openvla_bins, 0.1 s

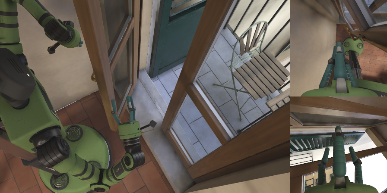R -80 12 1055, -18 -98 2, -55 9 -83, 71. L -292 -238 1231, 14 2 99, 86 49 -14, 4. Camera 2384, 4 -36 -93

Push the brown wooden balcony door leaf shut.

128 127 134 133 112 130 177 133 127 138 132 133 124 17
